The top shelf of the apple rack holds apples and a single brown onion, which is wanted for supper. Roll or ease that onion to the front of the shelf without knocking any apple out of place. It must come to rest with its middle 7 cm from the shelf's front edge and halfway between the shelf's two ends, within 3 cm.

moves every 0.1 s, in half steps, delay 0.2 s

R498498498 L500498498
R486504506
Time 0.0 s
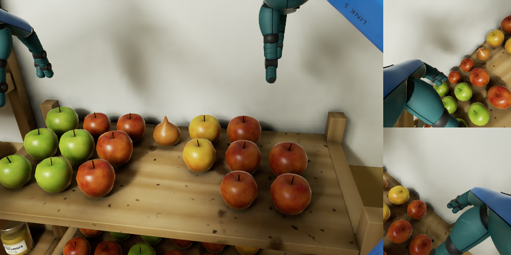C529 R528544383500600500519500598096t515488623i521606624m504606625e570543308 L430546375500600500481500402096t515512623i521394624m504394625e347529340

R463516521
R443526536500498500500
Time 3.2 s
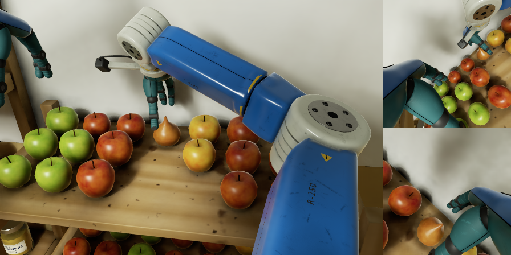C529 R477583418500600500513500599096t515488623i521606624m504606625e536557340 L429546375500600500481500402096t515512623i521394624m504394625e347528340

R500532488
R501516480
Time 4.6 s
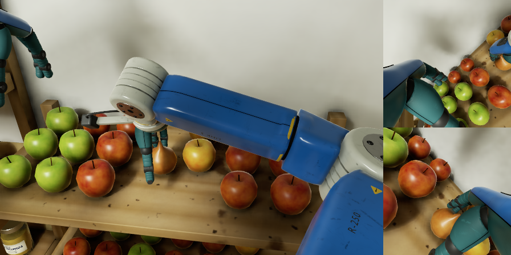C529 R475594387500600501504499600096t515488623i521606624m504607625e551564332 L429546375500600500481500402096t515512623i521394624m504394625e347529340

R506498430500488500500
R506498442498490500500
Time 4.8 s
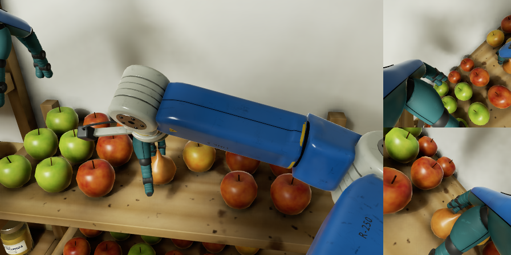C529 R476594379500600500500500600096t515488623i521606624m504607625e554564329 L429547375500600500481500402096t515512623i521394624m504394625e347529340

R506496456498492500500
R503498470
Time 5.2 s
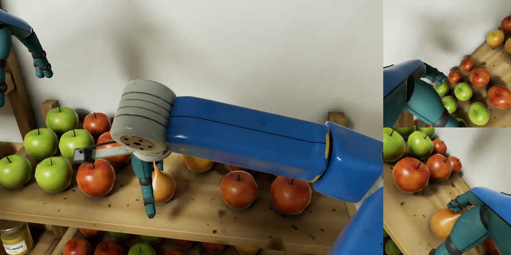C529 R477594367500600501493500600096t515488623i521606624m504607625e559564325 L430546374500600500481500402096t515512623i521394624m504394625e347529340

hold
hold
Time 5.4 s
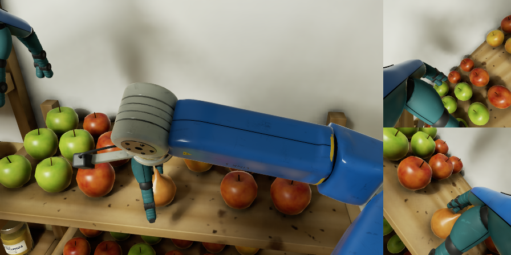C529 R477594365500600500492500600096t515488623i521606624m504607625e560564325 L430546375500600500481500402096t515512623i521394624m504394625e347529340

hold
hold
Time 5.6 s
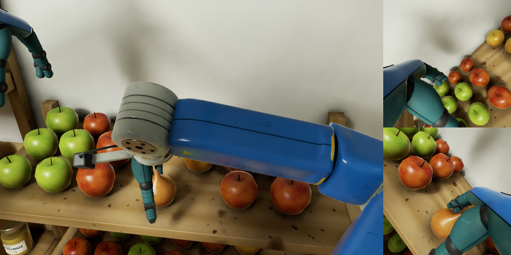C529 R477594365500600500491500600096t515488623i521606624m504607625e560564325 L429547375500600500481500402096t515512623i521394624m504394625e347529340

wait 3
R498480506e494500508
R498458512
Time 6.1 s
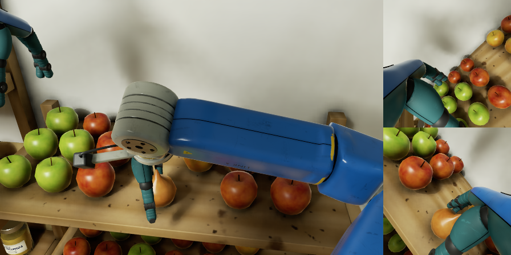C529 R477594365500600500491500600096t515488623i521606624m504607625e560564325 L429546375500600500481500402096t515512623i521394624m504394625e347529341

R500426510
R502402504
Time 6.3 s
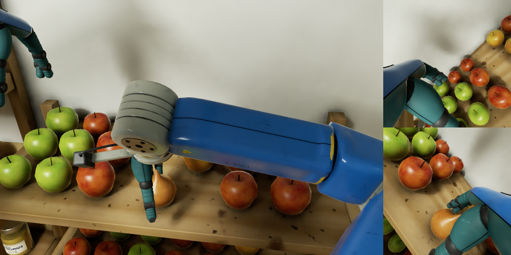C529 R477593365500600500491500600096t515488623i521606624m504607625e559564325 L430546375500600500481500402096t515512623i521394624m504394625e347529340

R510390498
R520388493e502432486
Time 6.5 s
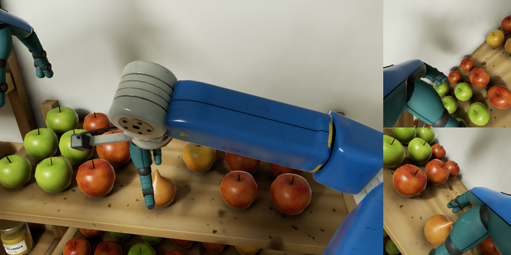C529 R477586367500600500491501600096t515488623i521606624m504607625e558560326 L430547375500600500481500402096t515512623i521394624m504394625e347529340

R532394491e515428471
R538408489e519444467
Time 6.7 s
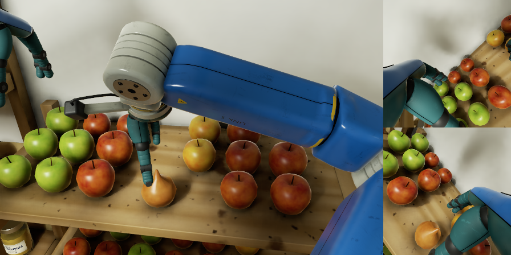C529 R477575367500600500491500600096t515488623i521606624m504607625e557554326 L429547375500600500481500402096t515512623i521394624m504394625e347529340

R538434491
R528460495
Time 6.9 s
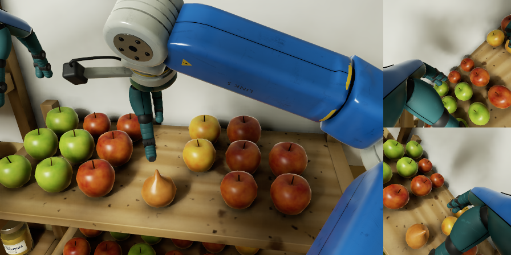C529 R480564367500600500491500600096t515488623i521606624m504607625e558546323 L429547375500600500481500402096t515512623i521394624m504394625e347529340

R516480499
hold
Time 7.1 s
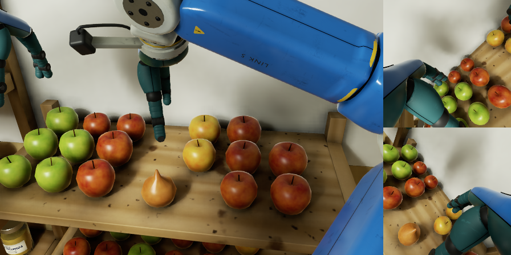C529 R484556366500600500491500600096t515488623i521606624m504607625e560542320 L429546374500600500481500402096t515512623i521394624m504394625e347529340

R500498498
hold
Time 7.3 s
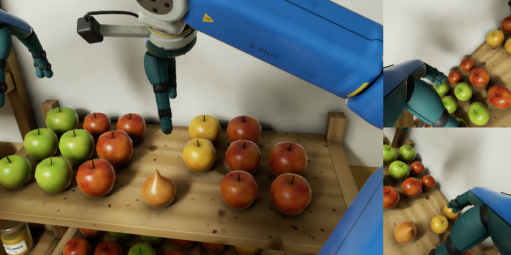C529 R486554366500600500491500600096t515488623i521606624m504607625e561541319 L430546374500600500481500402096t515512623i521394624m504394625e347529340

hold
hold
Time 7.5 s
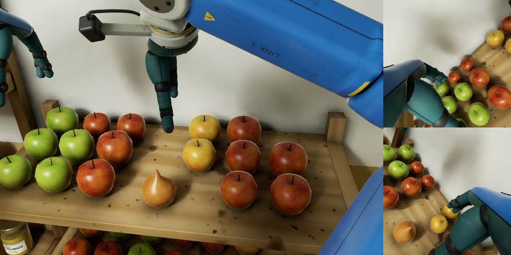C529 R486554366500600500491500600096t515488623i521606624m504607625e561541319 L430546375500600500481500402096t515512623i521394624m504394625e347529340

hold
hold
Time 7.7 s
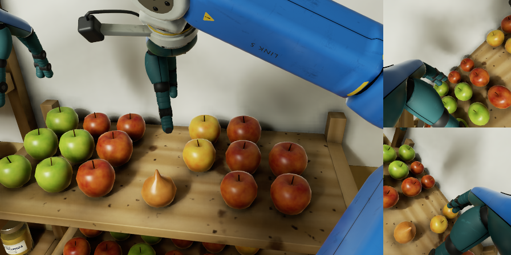C529 R486554366500600500491500600096t515488623i521606624m504607625e561541319 L429547375500600500481500402096t515512623i521394624m504394625e347529340

hold
hold
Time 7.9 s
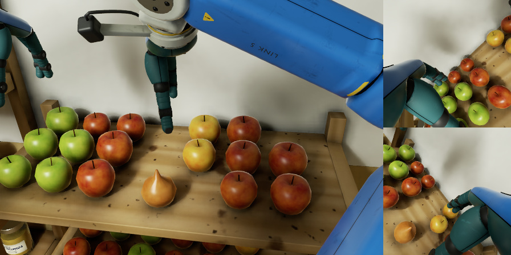C529 R486554366500600500491500600096t515488623i521606624m504607625e561541319 L429546375500600500481500402096t515512623i521394624m504394625e347529341

hold
hold
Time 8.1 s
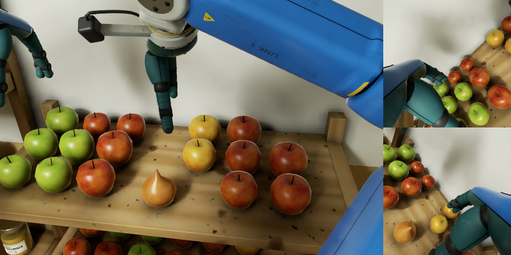C529 R486554366500600500491500600096t515488623i521606624m504607625e561541319 L430546375500600500481500402096t515512623i521394624m504394625e347529340

hold
hold
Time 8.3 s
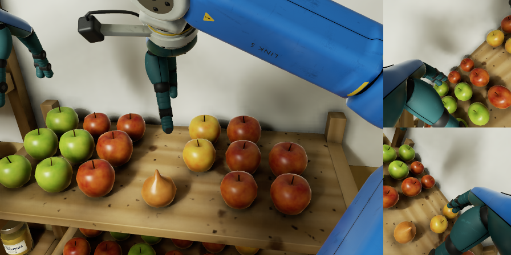C529 R486554366500600500491500600096t515488623i521606624m504607625e561541319 L429546375500600500481500402096t515512623i521394624m504394625e347529340

done
